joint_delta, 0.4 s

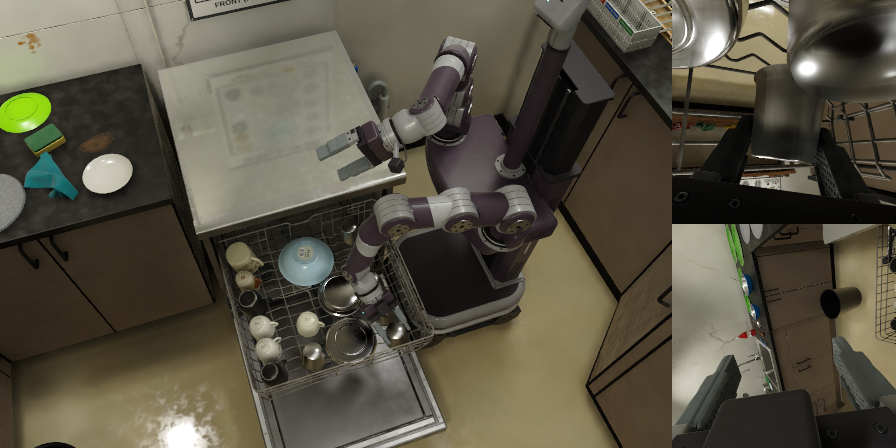R joints -50 27 -18 73 125 -64 -27, 513 97 1202, 89 -8 -45, -45 0 -89, 94. L joints -8 76 -6 98 127 -60 -24, 394 299 609, -31 74 -60, -95 -27 16, 60. Torso joints 517. Base. Camera 753 857 2241, -16 -50 -85, -95 31 0

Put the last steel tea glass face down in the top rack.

L506541503457495505501490 B500500500
